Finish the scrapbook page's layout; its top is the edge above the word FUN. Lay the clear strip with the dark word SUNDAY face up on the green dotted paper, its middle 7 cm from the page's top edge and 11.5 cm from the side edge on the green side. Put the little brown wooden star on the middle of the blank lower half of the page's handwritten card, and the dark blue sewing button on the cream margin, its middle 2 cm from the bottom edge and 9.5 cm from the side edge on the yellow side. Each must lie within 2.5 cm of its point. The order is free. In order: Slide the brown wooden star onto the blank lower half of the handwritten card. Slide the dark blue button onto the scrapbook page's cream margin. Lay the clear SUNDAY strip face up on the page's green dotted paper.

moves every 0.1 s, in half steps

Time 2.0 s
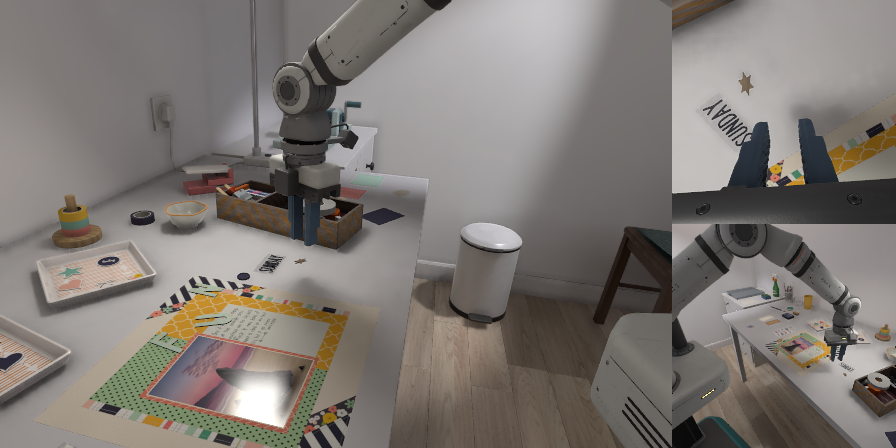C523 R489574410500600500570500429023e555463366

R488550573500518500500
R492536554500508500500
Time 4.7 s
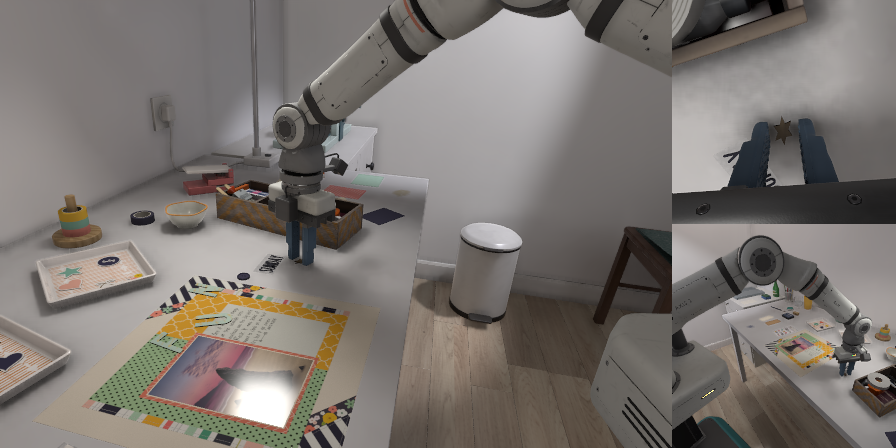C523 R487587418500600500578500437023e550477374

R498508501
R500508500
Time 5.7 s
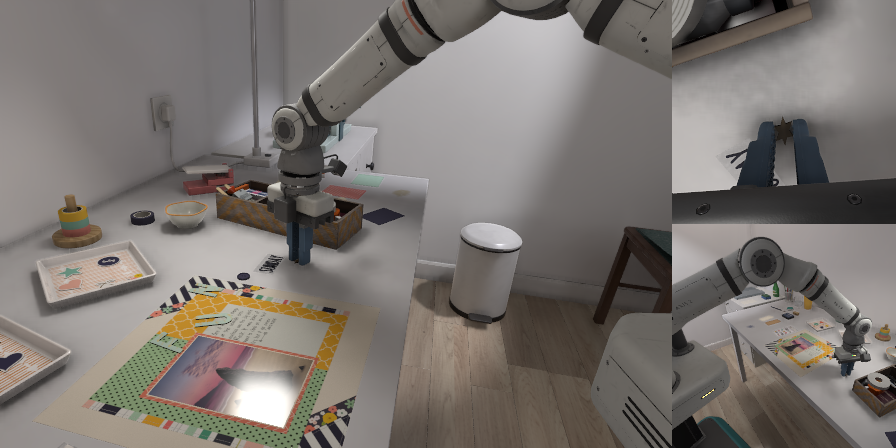C523 R486587419500600500577500437014e550478374

hold
hold
R503502497
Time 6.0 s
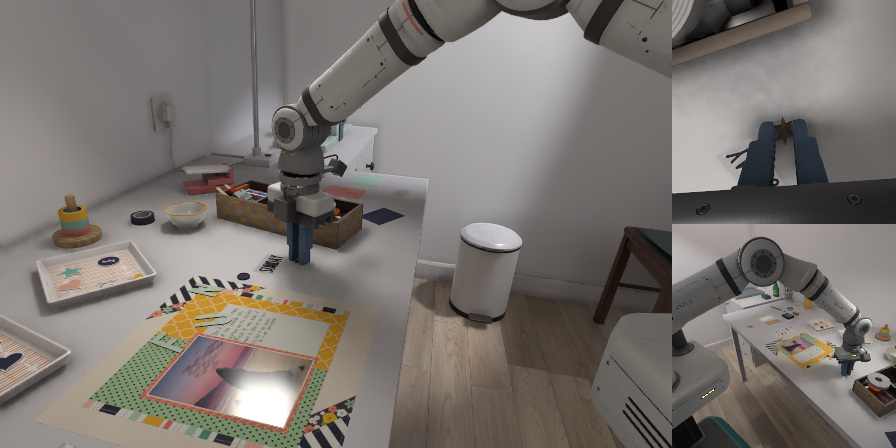C523 R486587419500600500577500437014e550478374

R504496493
R503488481
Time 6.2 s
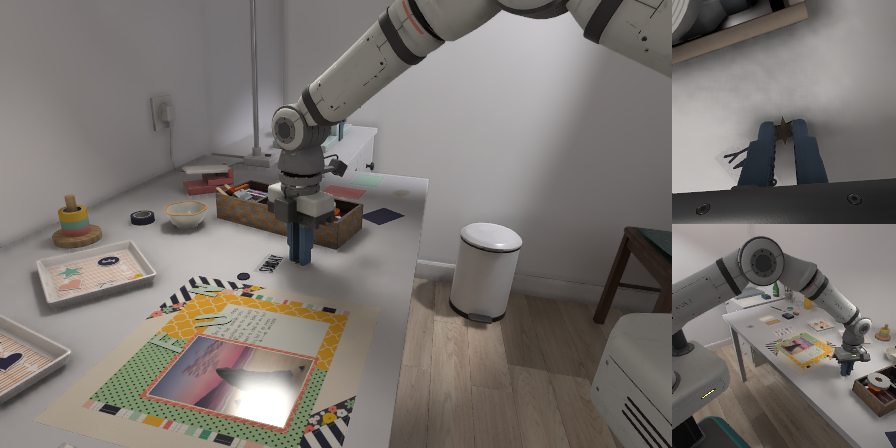C523 R487587418500600500577500437014e550478374

R503480466
R505482441501496502500
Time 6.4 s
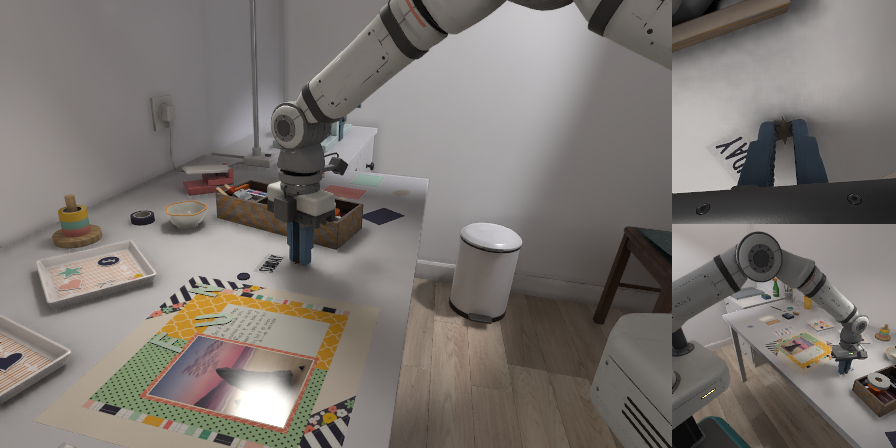C523 R487585415500600500577500437014e550475372

R508490419500494500500
R508494405500494500500
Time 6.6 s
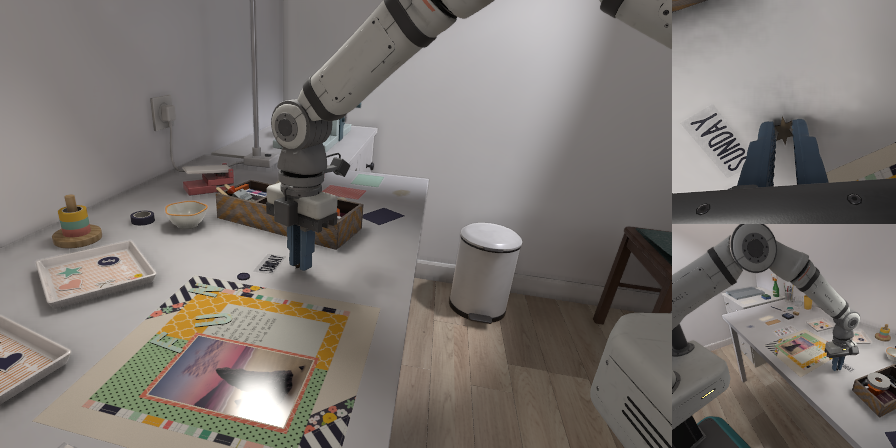C523 R488584407500600500579500438014e551470367

R509496400500492500500
R510498398500492500500
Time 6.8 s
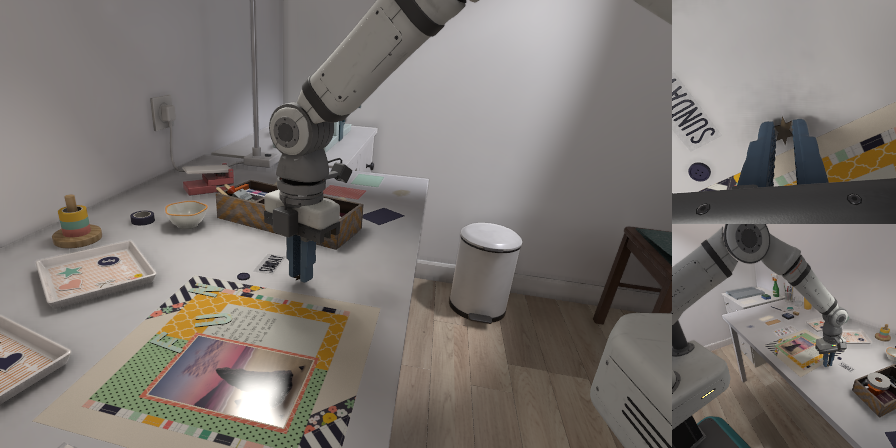C523 R489584396500600501580501440014e551465362

R510500398498492501500
R509502400498494499500
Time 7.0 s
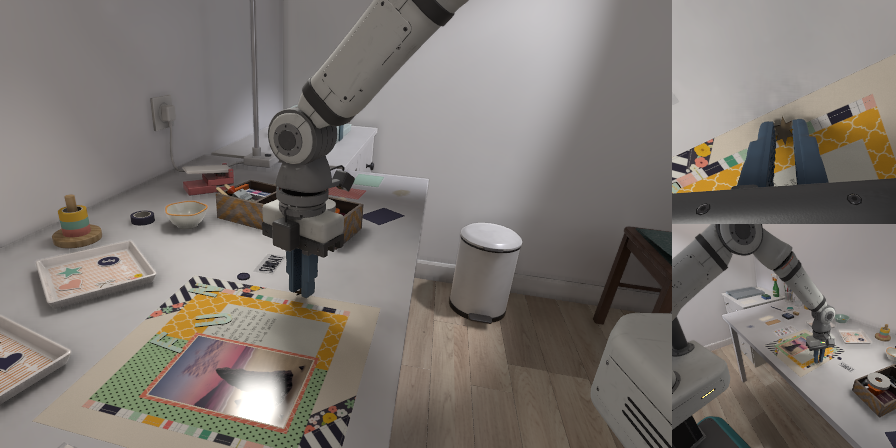C523 R490584386500600501582501443014e551461356

R507502409499494498500
R505506426500496500500
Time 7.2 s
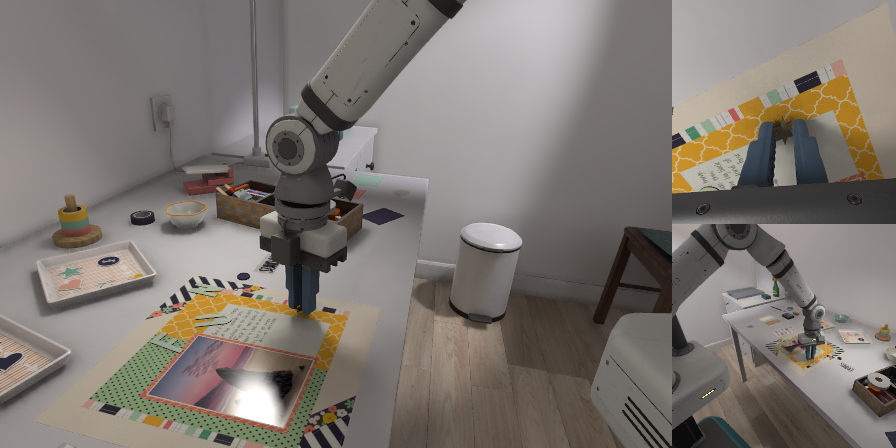C523 R491584376500600500583500445014e550459351

R507508447
R504510470
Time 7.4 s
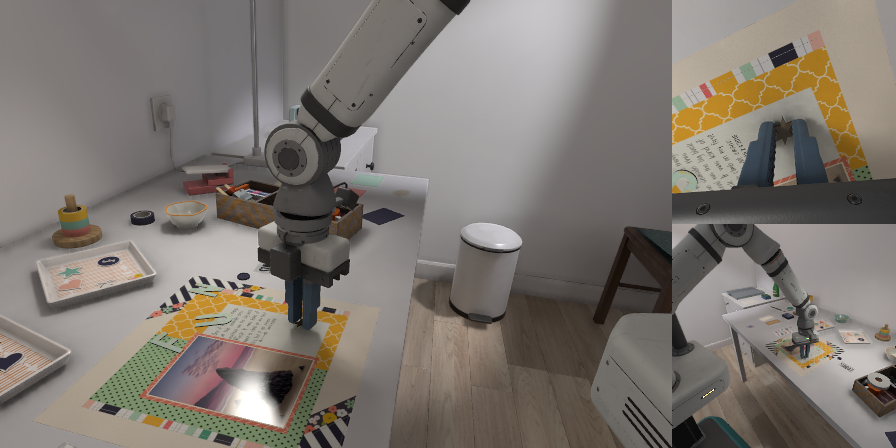C523 R492585370500600500584500445014e550458348

R501510487
R499508496
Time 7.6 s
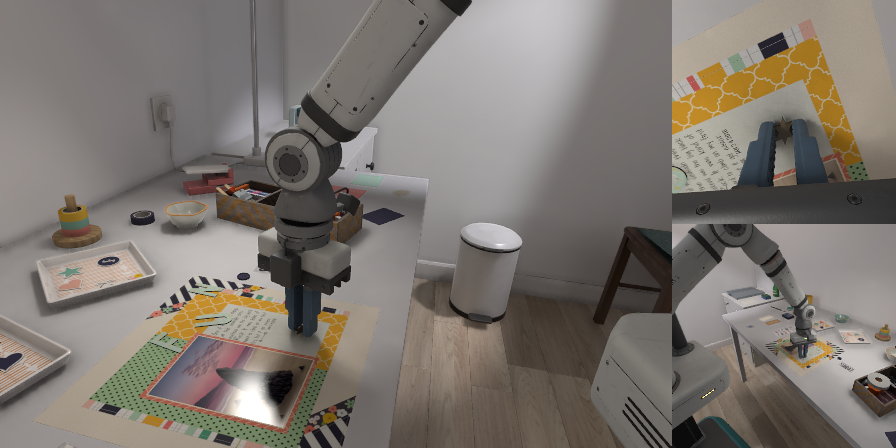C523 R492586368500600500584500445014e549458348

hold
R500500500
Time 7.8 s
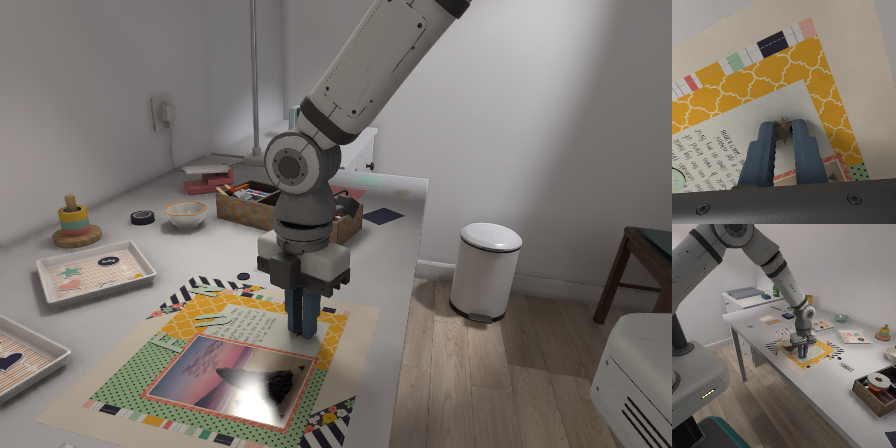C523 R492587368500600500584500445014e549458348

hold
R500500500500500500510
R500500500500500500506
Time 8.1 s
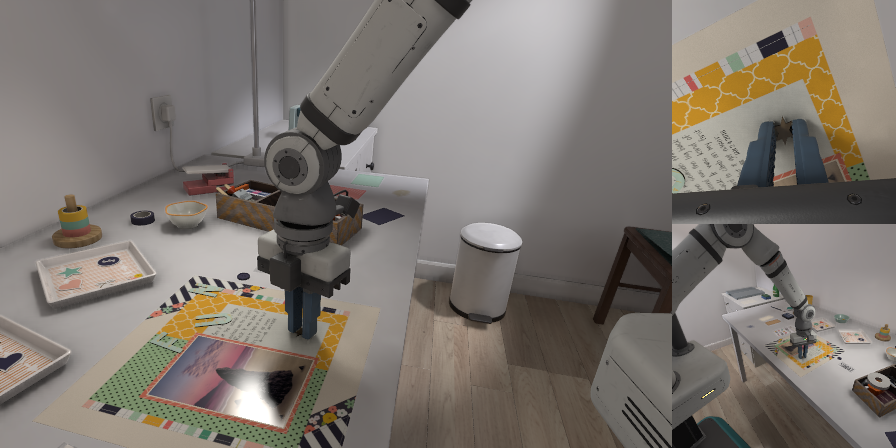C523 R492587368500600500584500445014e549458348

hold
hold
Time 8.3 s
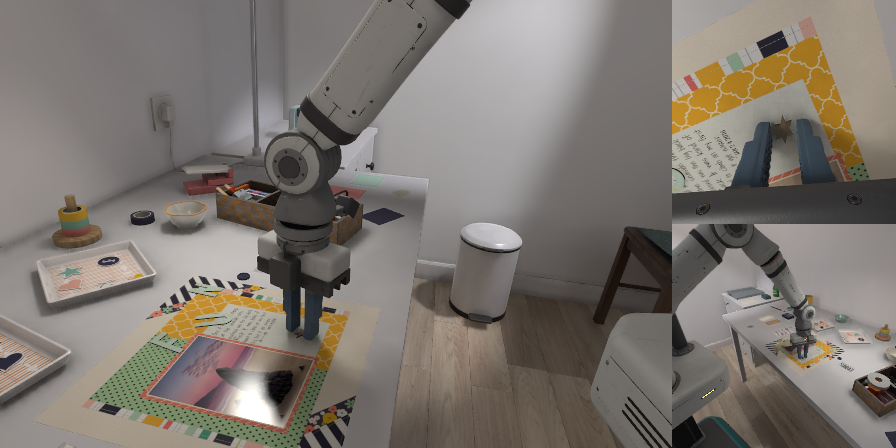C523 R492587368500600500584500445020e549458348

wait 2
R500490500
R499478502
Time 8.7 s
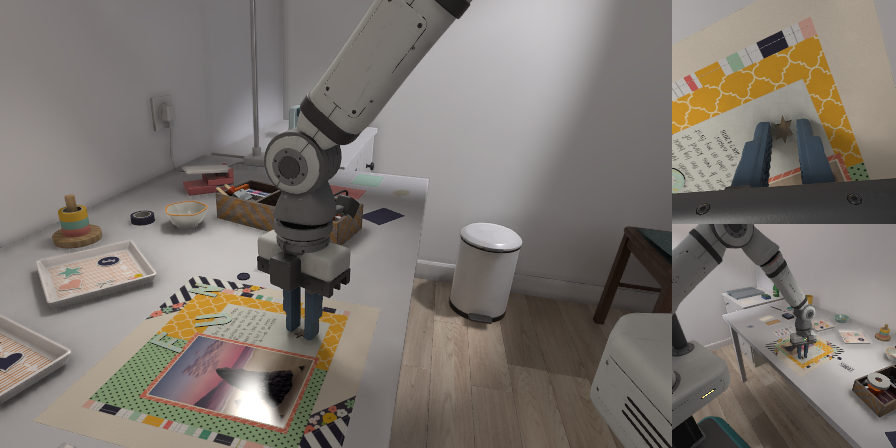C523 R492586368500600500584500445020e549458348

R492462510500498500500
R482454525500494500500
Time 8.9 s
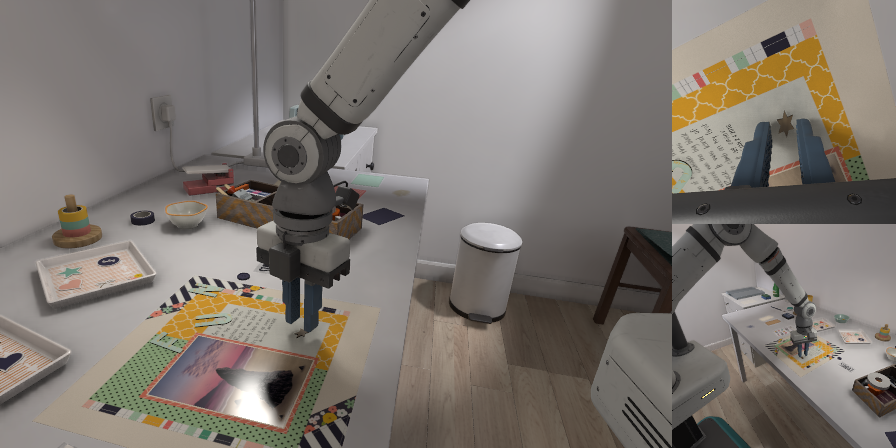C523 R491582369500600500584500446020e551456347

R463462549500486500500
R448478570500480500500
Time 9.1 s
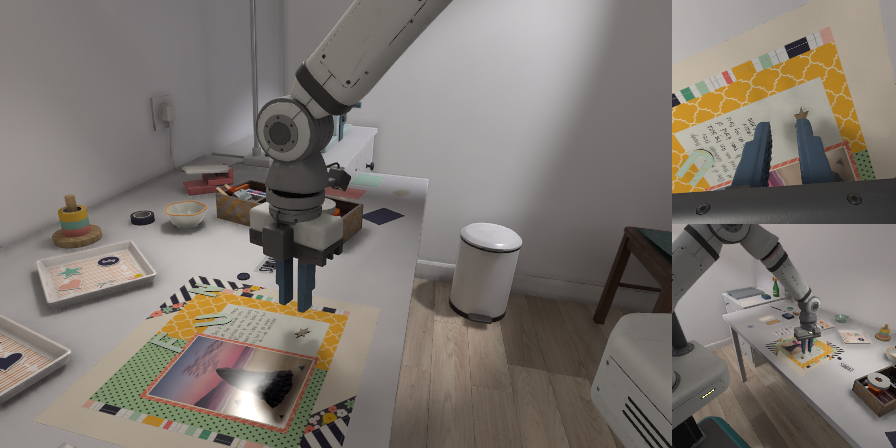C523 R488578373500600500586500449020e551456349

R440494580499478498500
R439502580500476500500
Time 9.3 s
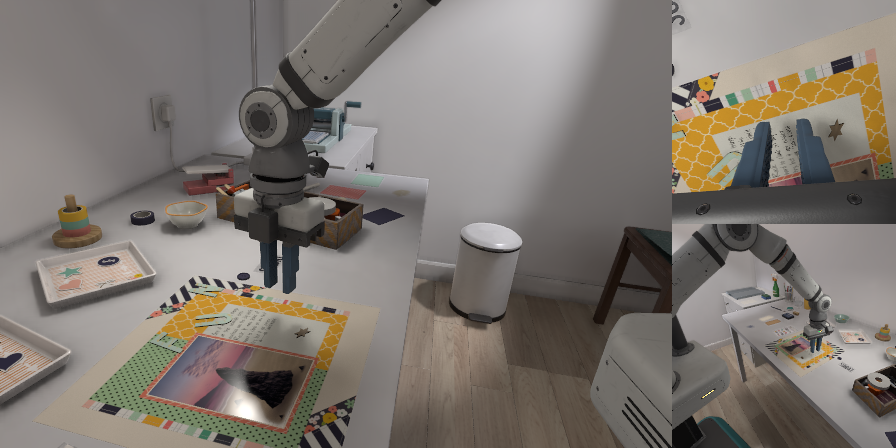C523 R481577382500600500590500457020e549462353

R439506580500476500500
R440506580500478500500
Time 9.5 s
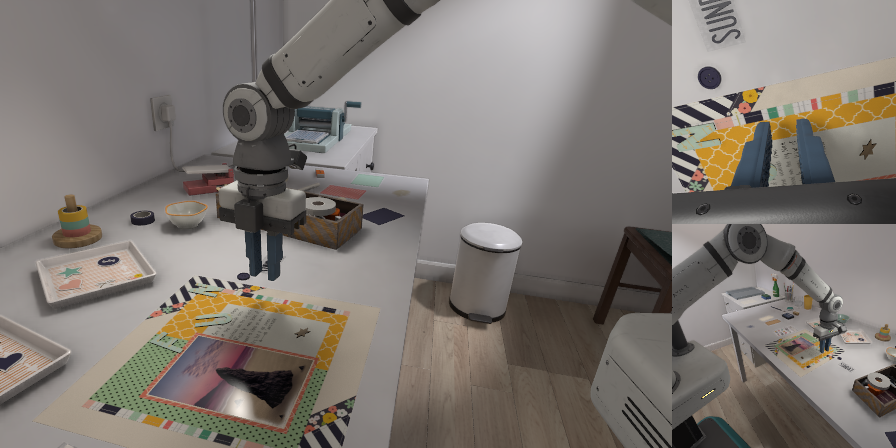C523 R475577390501600500594499465020e546469357

R447506572501482502500
R456504559501486502500
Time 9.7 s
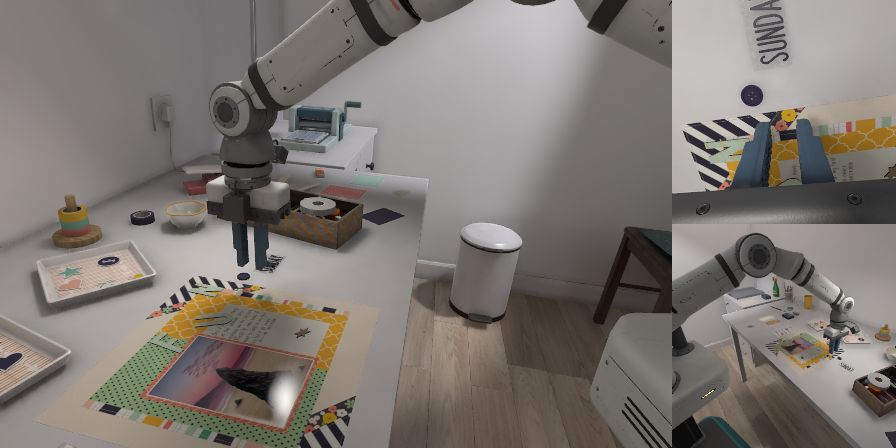C523 R469578398501600500596499472020e543477361

R470502541501492502500
R481502524
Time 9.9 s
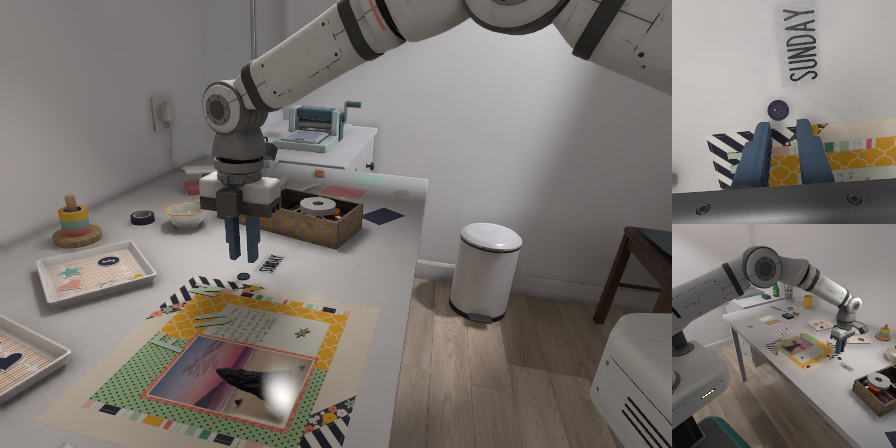C523 R465578403500600500597500475020e541483364

R492500510
R497500503
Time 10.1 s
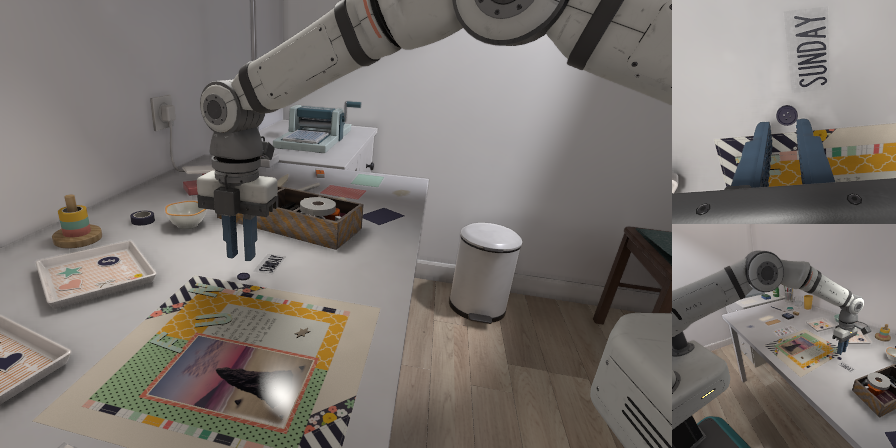C523 R464578404500600500597500475020e541485365

hold
hold
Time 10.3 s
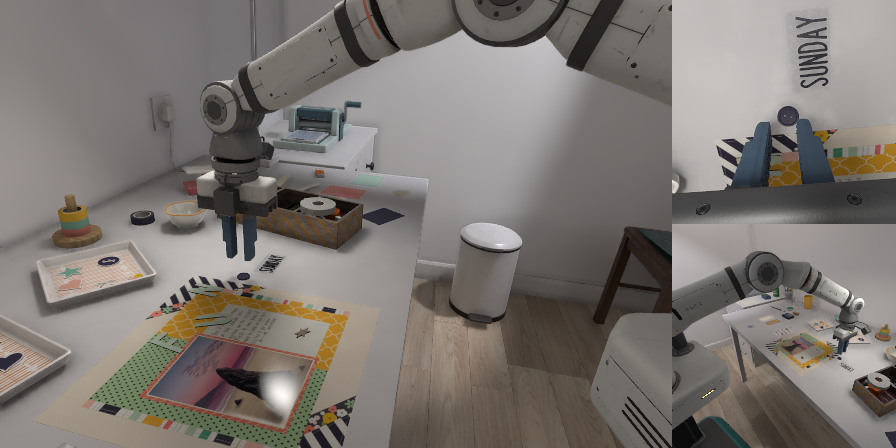C523 R464578404500600500597500475020e541485365

R501508498500500500510
R503520495
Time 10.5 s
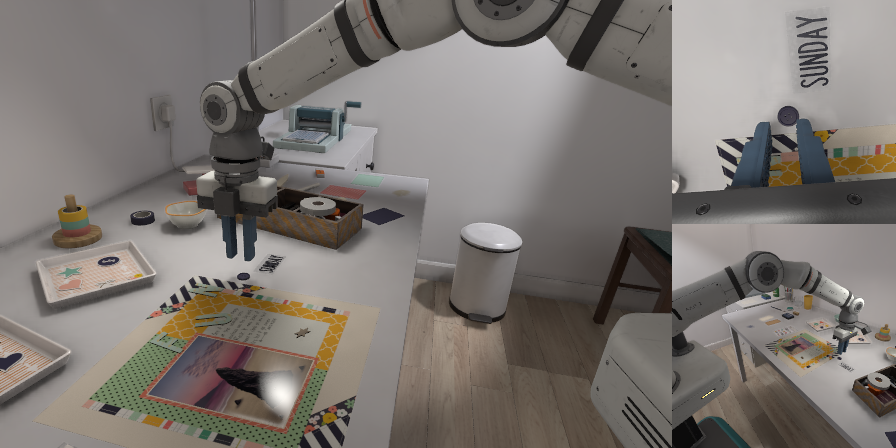C523 R464579404500600500597500475020e541485365

R505534495
R503538495
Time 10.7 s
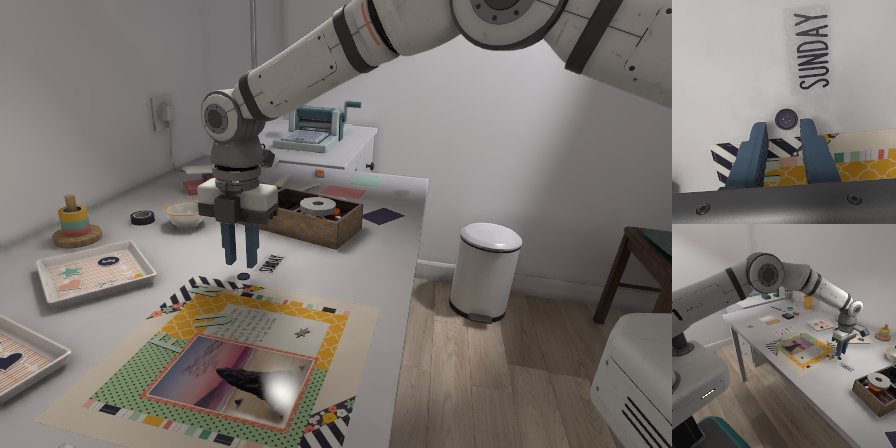C523 R465582403500600500597500475029e540486365

R501532498
R499520498
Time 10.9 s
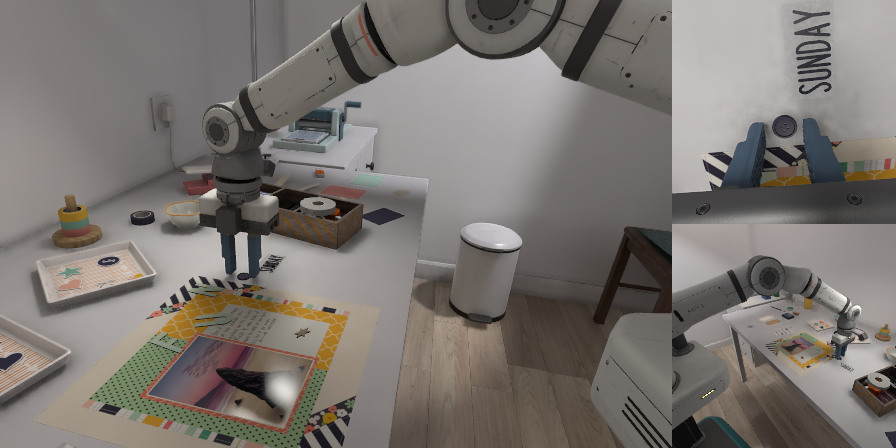C523 R465586403500600500597500475030e540488365

R500508500
hold
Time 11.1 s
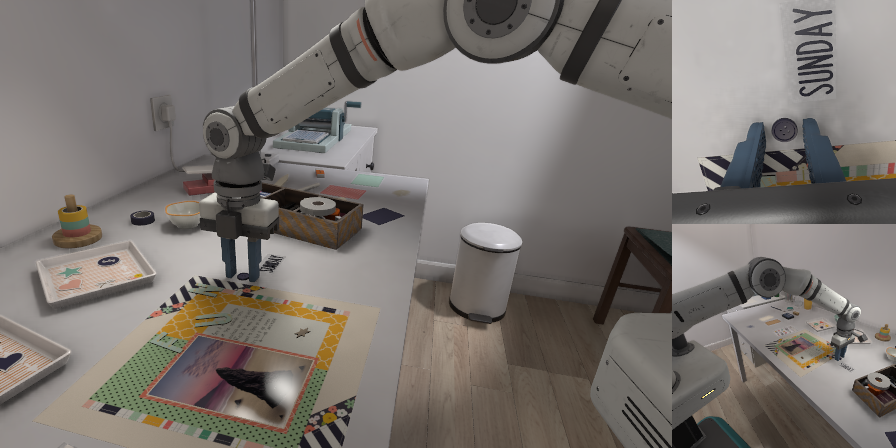C523 R465587403500600500597500475029e539489365

hold
R500500500500500500496
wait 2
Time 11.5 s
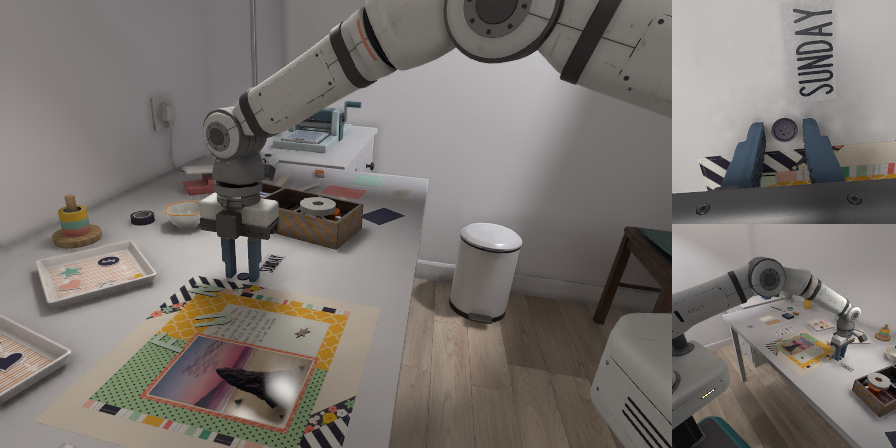C523 R465587403500600500597500475029e540489365

R500500500500500500496
R500500500500500500496
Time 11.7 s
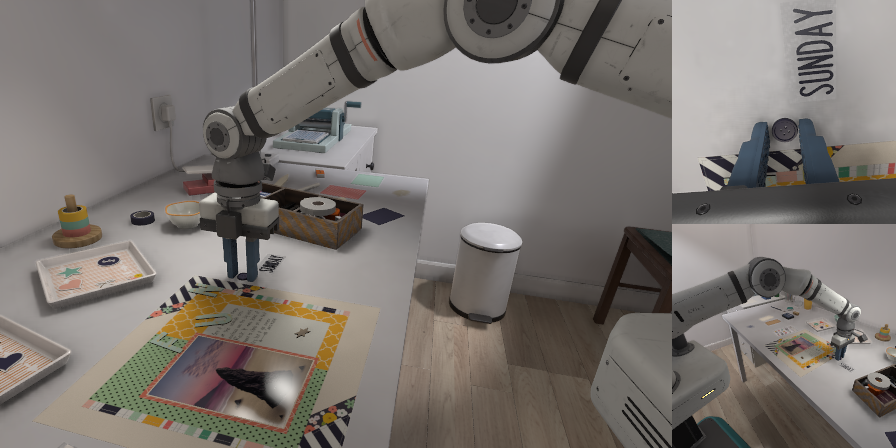C523 R465587403500600500597500475023e540489365

R500500500500500500496
R500500500500500500496
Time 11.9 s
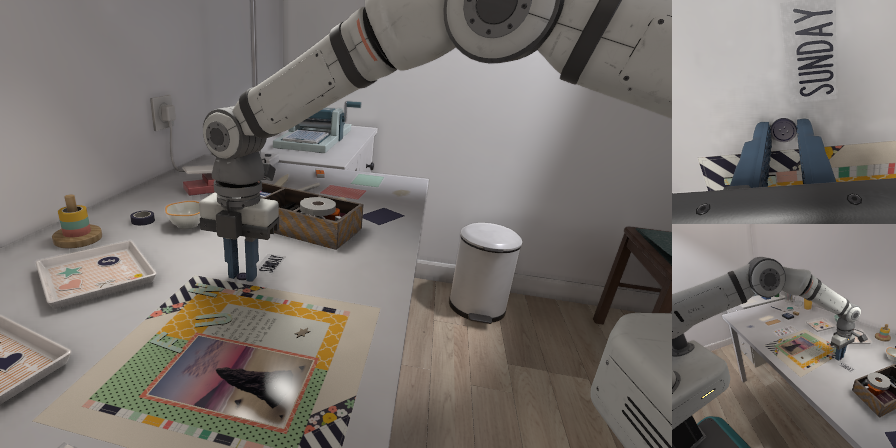C523 R465587403500600500597500475020e540489365

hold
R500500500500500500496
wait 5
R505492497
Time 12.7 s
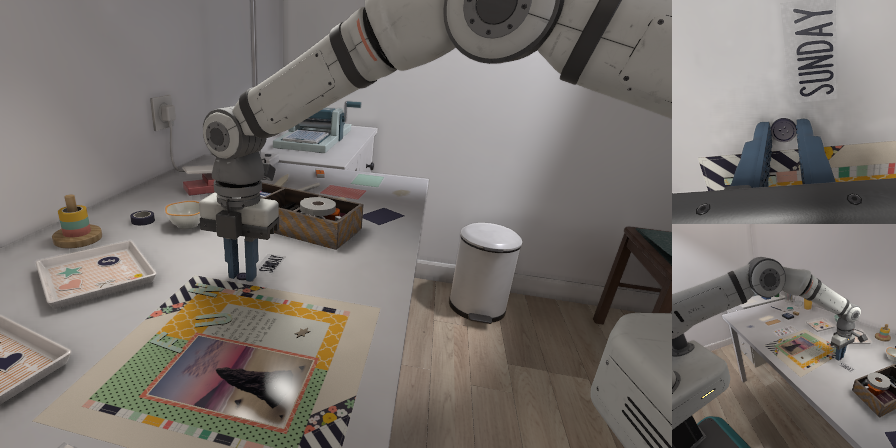C523 R465587403500600500597500475020e540489365

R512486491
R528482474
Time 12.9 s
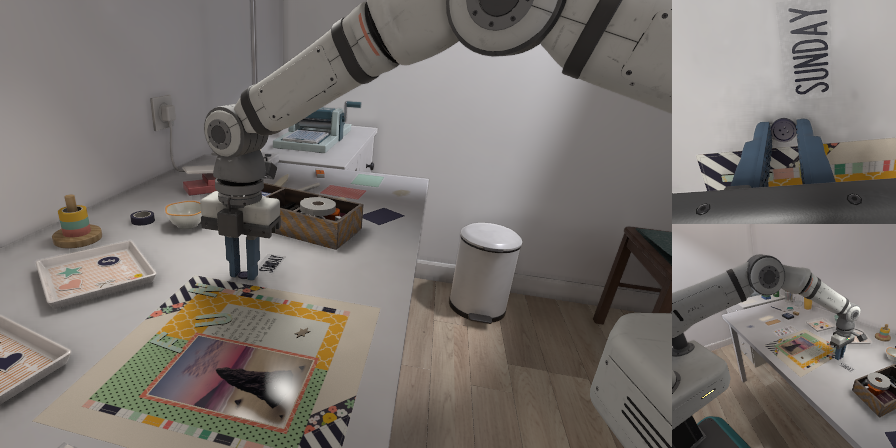C523 R466586402500600500597500475020e540486364

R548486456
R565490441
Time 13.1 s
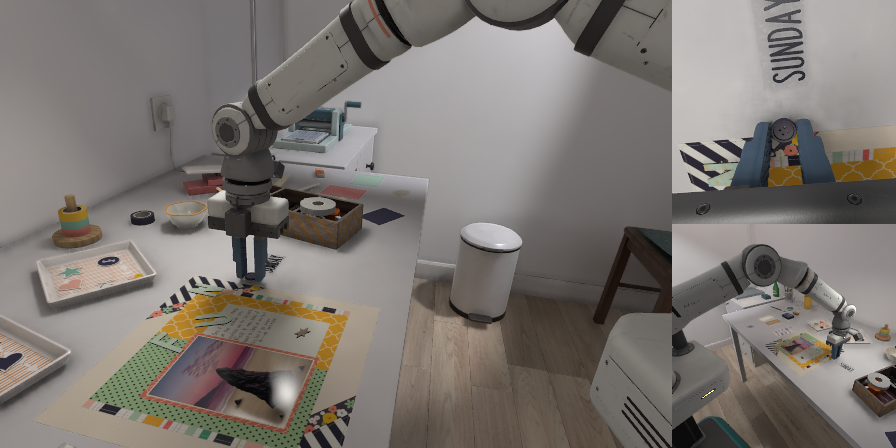C523 R469585399500600500597500475020e542479362

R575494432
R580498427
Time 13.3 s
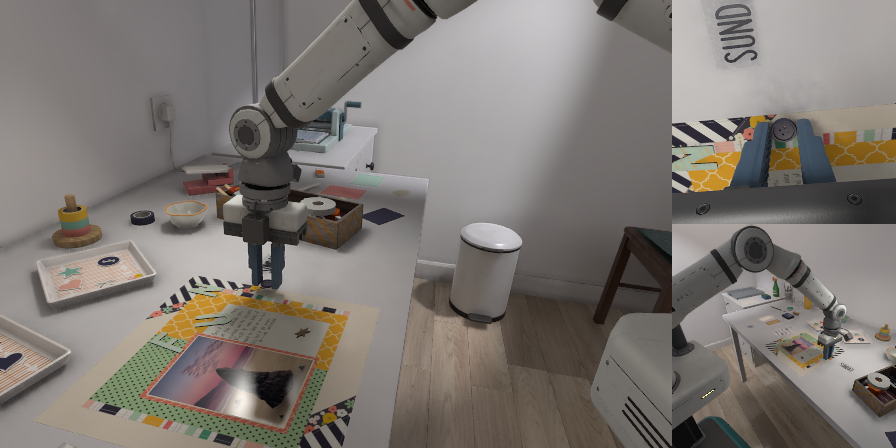C523 R478584391499600500597501475021e546470359

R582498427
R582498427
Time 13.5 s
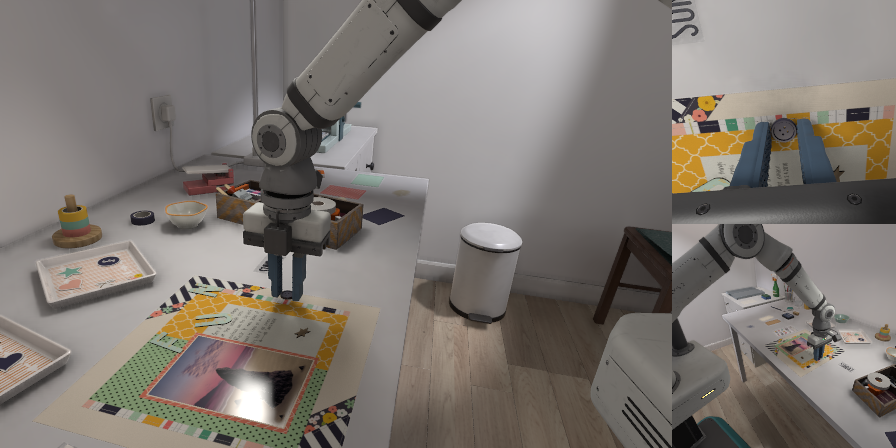C523 R487584383499600500597501475021e549462355

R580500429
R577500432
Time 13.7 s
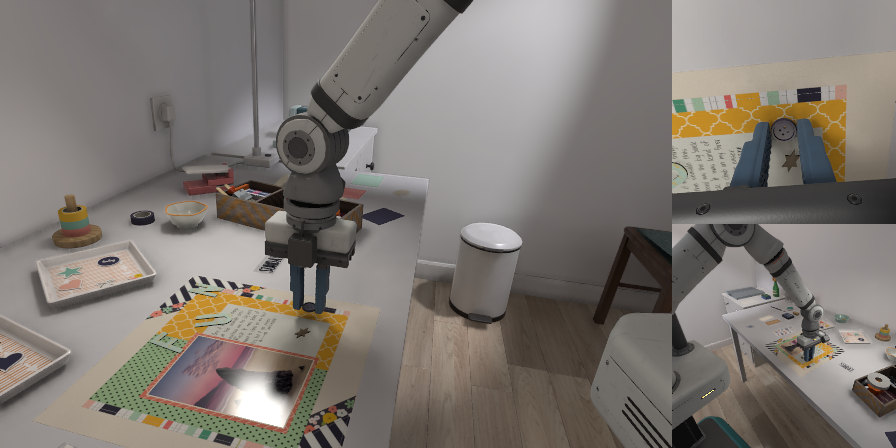C523 R495584376499600500597501475021e553456352

R572502435
R558504447
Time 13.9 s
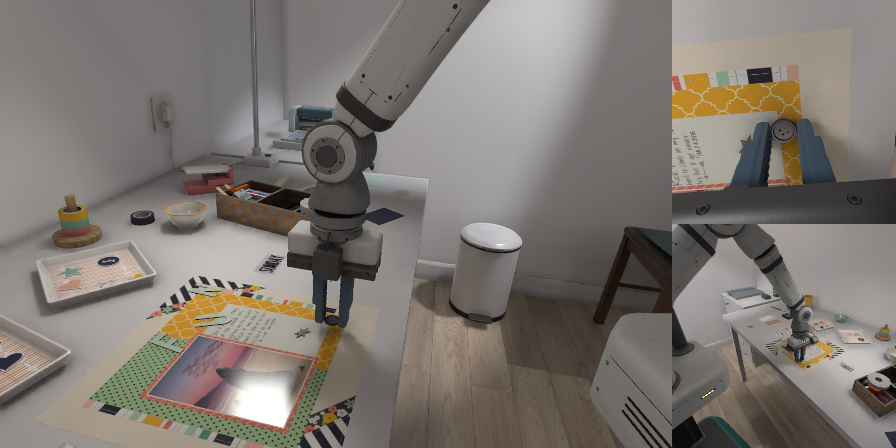C523 R503584369499600500597501475020e555452348

R544508462
R525512477
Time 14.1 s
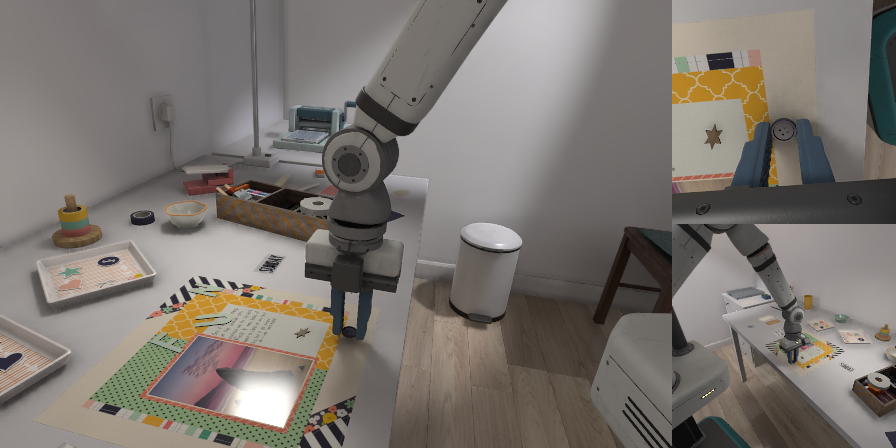C523 R508585365500600500597500475020e557450347

R511512489
hold
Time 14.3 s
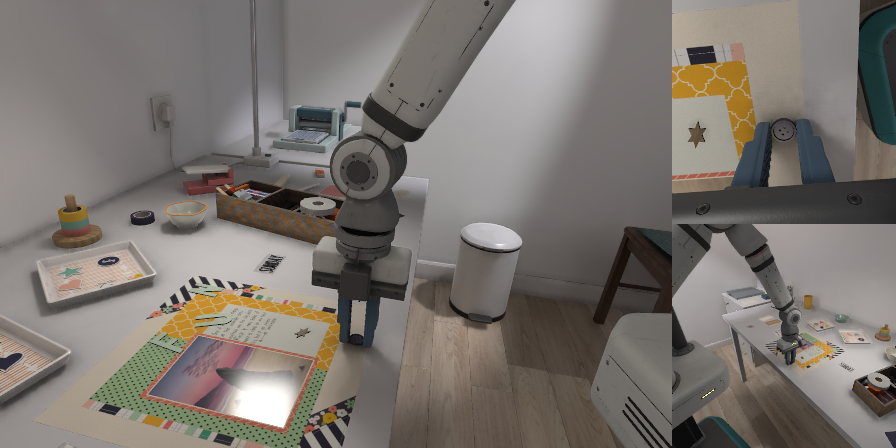C523 R509586363500600500597500475020e557450346

R500502500
hold
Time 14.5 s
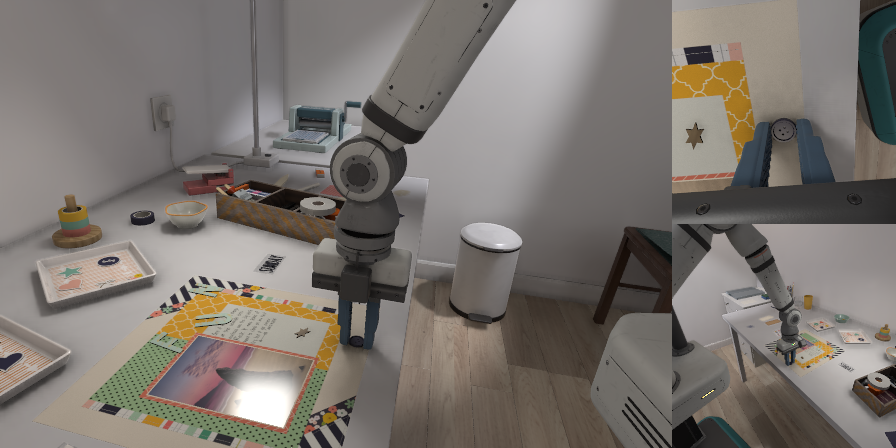C523 R509587363500600500597500475020e556450346

hold
R501500502500500500510
R501500502500500500506
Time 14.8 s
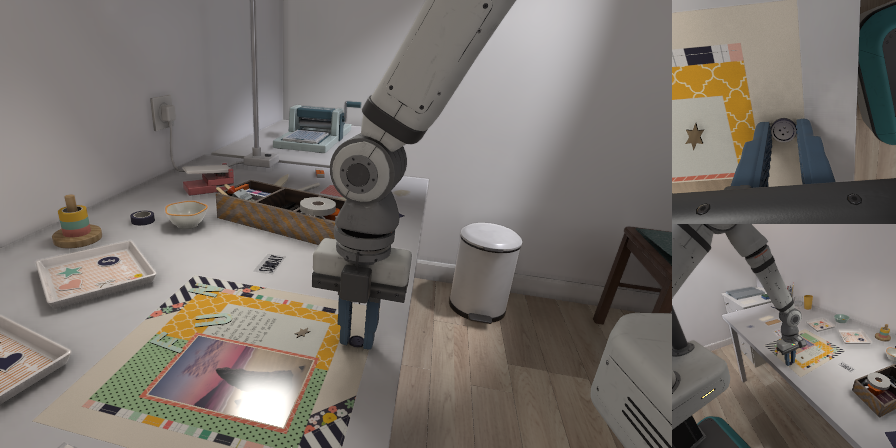C523 R509587363500600500597500475020e556450346

hold
hold
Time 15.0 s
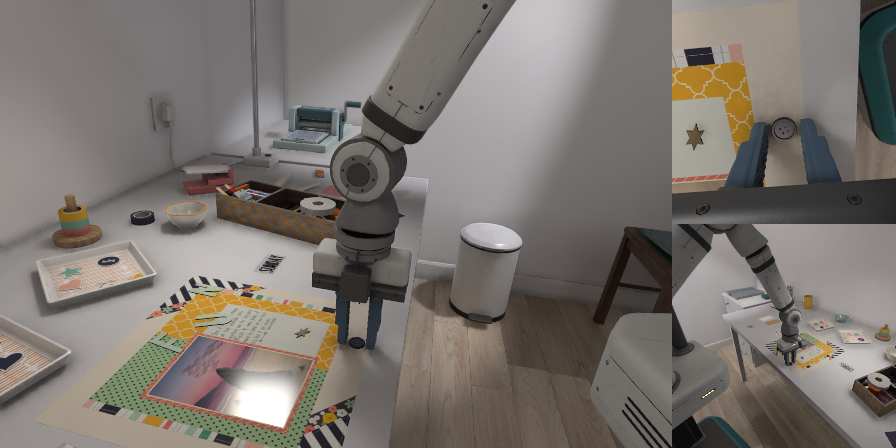C523 R509587364500600500597500475026e556450346

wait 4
R500488500
R499476502
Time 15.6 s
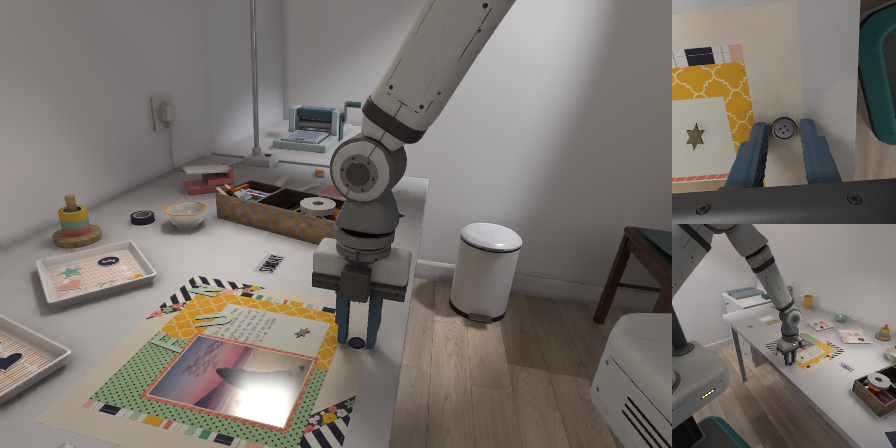C523 R509586364500600500597500475026e557449346

R490458515
R476450535
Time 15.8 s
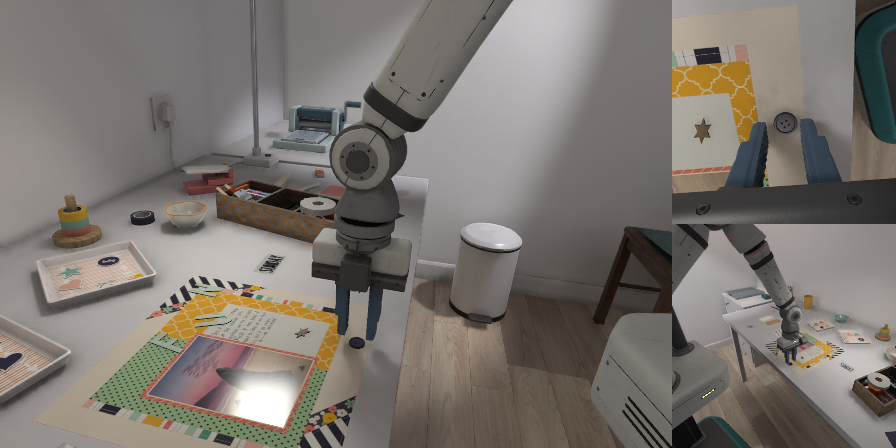C523 R509583364500600500597500475026e559448346

R458462561
R447482580
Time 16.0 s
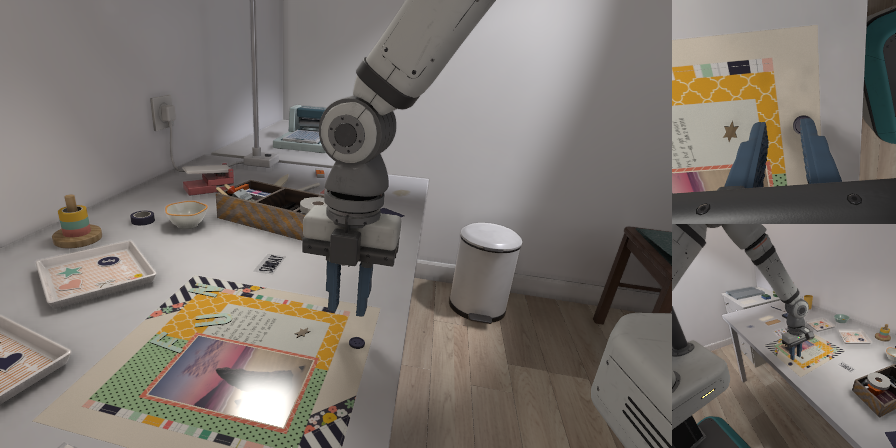C523 R506578369500600500597500475026e560447348

R440496593
R440500593
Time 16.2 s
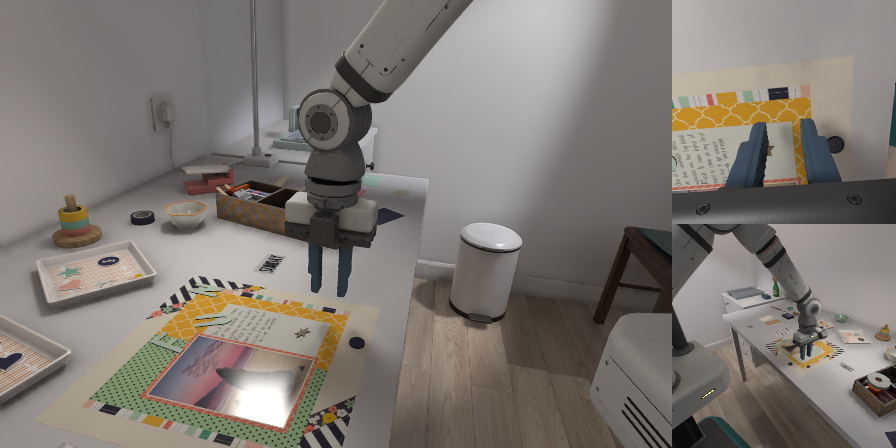C523 R498577380500600499597500475026e557452353

R440504593
R440506593502498499500
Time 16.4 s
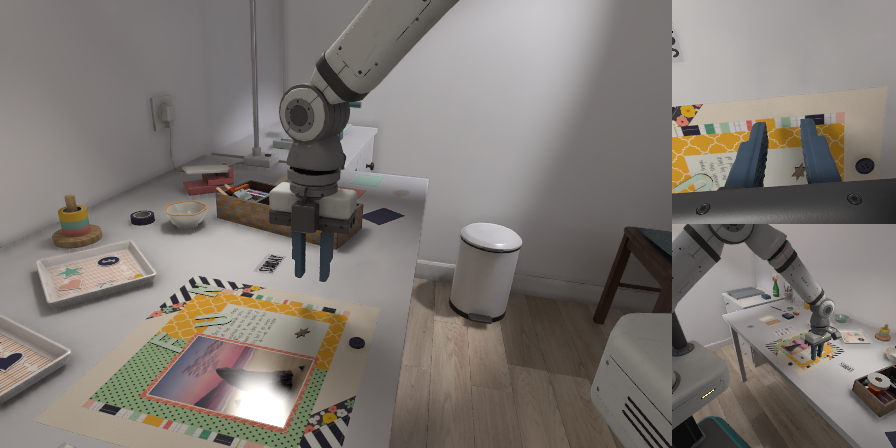C523 R492577390500600499597500475026e554458358

R438506593
R439504591
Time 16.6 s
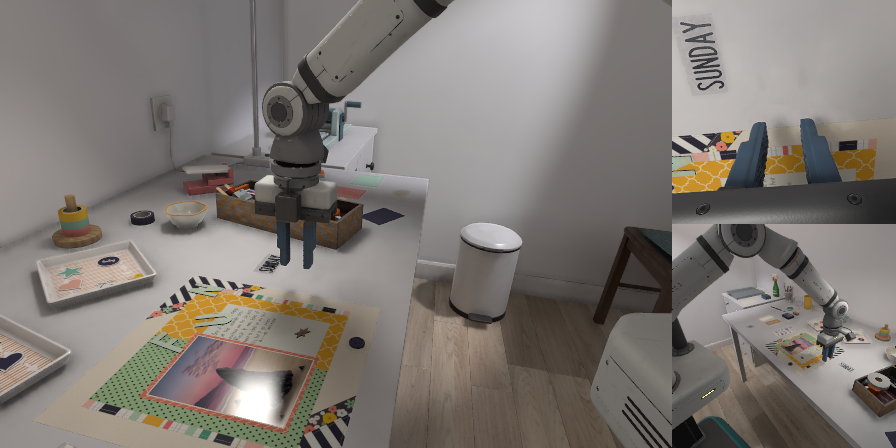C523 R485577399501600500597499476026e551465363

R445504583
R455502572
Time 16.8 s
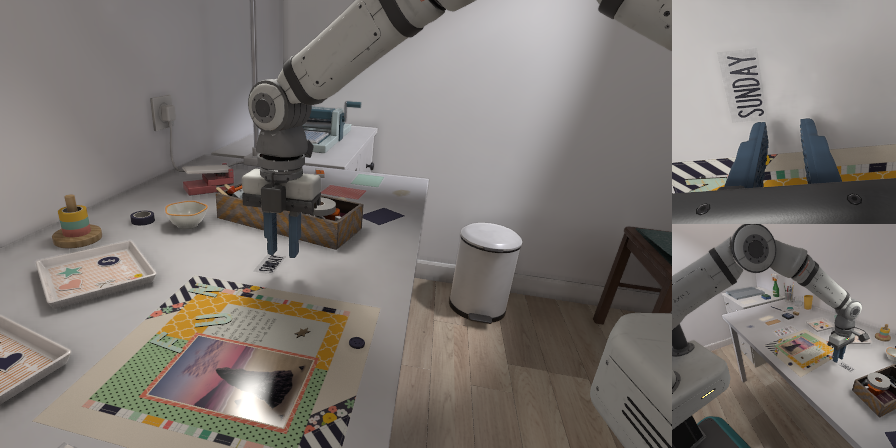C523 R480578408501600500597499476026e548473367

R468502550
R481502530
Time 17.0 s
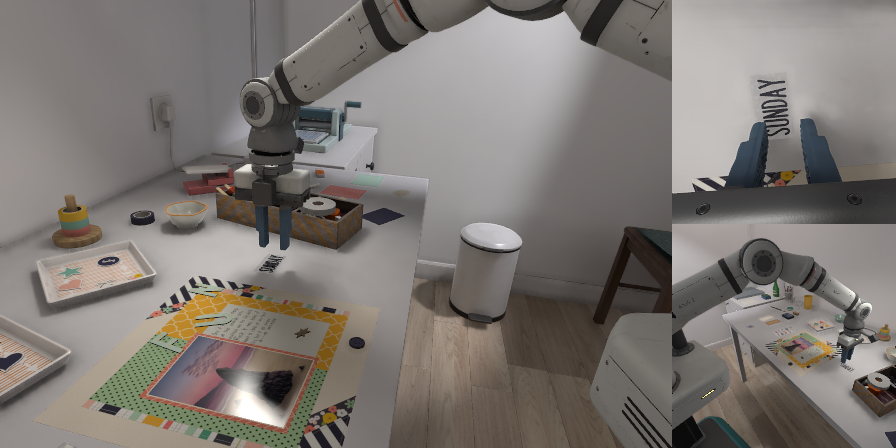C523 R476578414501600500597499476026e547479370

R491500513
hold
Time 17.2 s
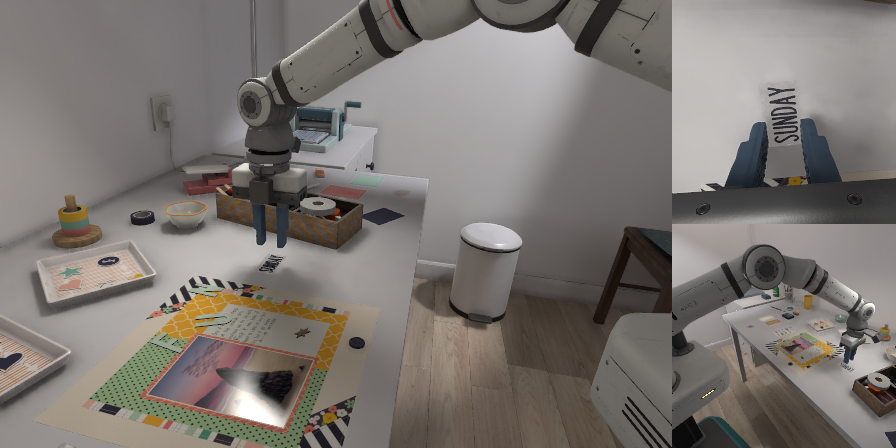C523 R475578416501600500597499476026e546481371

hold
hold
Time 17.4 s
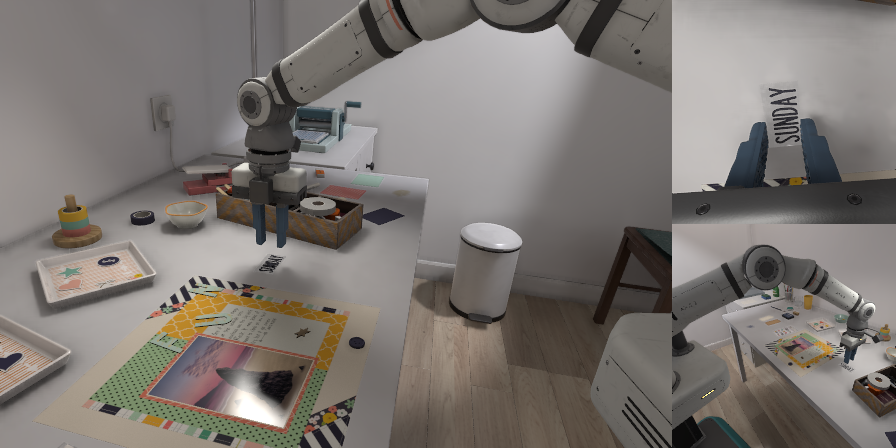C523 R475578416500600500597500476026e546481371

R499510498500500500488
R499522496
